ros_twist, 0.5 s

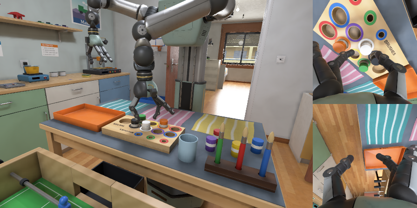R 479 -340 270, 1 1 -100, -15 99 1, 56, tips 0 -38 145, 23 99 132, 0 36 147, -23 99 132. L 599 150 80, -3 4 -100, 82 -57 -5, 51, tips 0 35 145, 23 -102 129, 0 -33 146, -23 -102 129. Base. Camera 1072 542 318, -77 -56 -29, -59 80 2

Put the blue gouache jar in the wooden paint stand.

right_twist: {linear: {x: 0.000, y: 0.000, z: 0.000}, angular: {x: 0.00, y: 0.00, z: 0.00}}
right_gripper: {position: 0.056}
right_thumb: {thumb_x: 0.000, thumb_y: 0.000, thumb_z: 0.000}
right_index: {index_x: 0.000, index_y: 0.000, index_z: 0.000}
right_middle: {middle_x: 0.000, middle_y: 0.000, middle_z: 0.000}
right_ring: {ring_x: 0.000, ring_y: 0.000, ring_z: 0.000}
left_twist: {linear: {x: -0.056, y: 0.147, z: 0.033}, angular: {x: 0.00, y: 0.00, z: 0.00}}
left_gripper: {position: 0.051}
left_thumb: {thumb_x: 0.000, thumb_y: 0.000, thumb_z: 0.000}
left_index: {index_x: 0.000, index_y: 0.000, index_z: 0.000}
left_middle: {middle_x: 0.000, middle_y: 0.000, middle_z: 0.000}
left_ring: {ring_x: 0.000, ring_y: 0.000, ring_z: 0.000}
cmd_vel: {linear: {x: 0.000, y: 0.000}, angular: {z: 0.000}}
